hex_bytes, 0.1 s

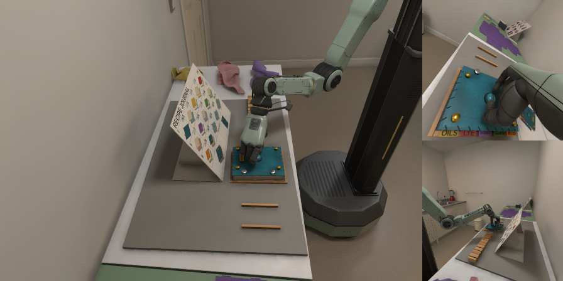R 107 761 731, -2 100 -3, -40 -3 -91, 17, tips 23 31 129, 23 81 130, 8 53 89, -14 49 80. Base. Camera 817, -6 67 74, 100 8 0

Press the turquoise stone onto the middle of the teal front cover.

800800800800800800C907FB8187F9800800800800800800800800800800800800
